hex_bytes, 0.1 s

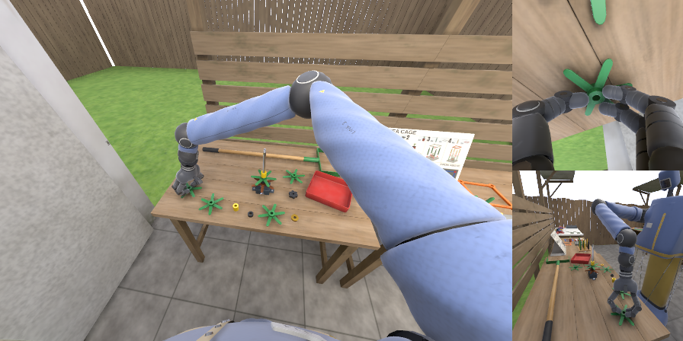R -348 668 577, -29 95 13, -63 -9 -77, 17, tips 0 -25 159, 15 16 161, -15 13 162. Base. Head 1 43. Camera 689, 0 69 73, 100 0 0

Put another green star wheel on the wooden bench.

7FC804808800800800FB28007A682680085A833800840826800800800800800
